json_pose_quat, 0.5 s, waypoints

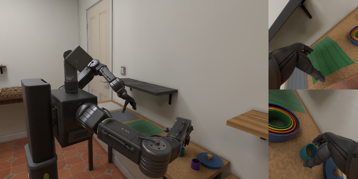R 495 -375 38, 0 0 -100, 90 43 0, 66, tips 12 0 105, 18 78 106, 4 79 105, -10 79 102, -23 80 90. L 415 -24 171, 0 0 -100, -100 0 0, 81, tips 13 10 103, 18 -89 104, 3 -90 105, -11 -90 102, -24 -88 86. Base. Camera -204 -803 519, 63 75 -20, 77 -64 3
{"right": {"position": [0.495, -0.375, 0.038], "rotation": [0.001, -0.532, -0.847, -0.001], "gripper": 0.066, "thumb": [0.012, 0.000, 0.105], "index": [0.018, 0.078, 0.106], "middle": [0.004, 0.079, 0.105], "ring": [-0.010, 0.079, 0.102], "little": [-0.023, 0.080, 0.090]}, "left": {"position": [0.415, -0.024, 0.171], "rotation": [0.000, 0.707, -0.707, -0.001], "gripper": 0.081, "thumb": [0.013, 0.010, 0.103], "index": [0.018, -0.089, 0.104], "middle": [0.003, -0.090, 0.105], "ring": [-0.011, -0.090, 0.102], "little": [-0.024, -0.088, 0.086]}, "base": [0.000, 0.000, 0.000]}

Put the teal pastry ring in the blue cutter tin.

{"right": {"position": [0.495, -0.375, 0.031], "gripper": 0.061, "thumb": [0.012, 0.005, 0.105], "index": [0.018, 0.074, 0.106], "middle": [0.004, 0.073, 0.105], "ring": [-0.010, 0.074, 0.102], "little": [-0.023, 0.075, 0.091]}}
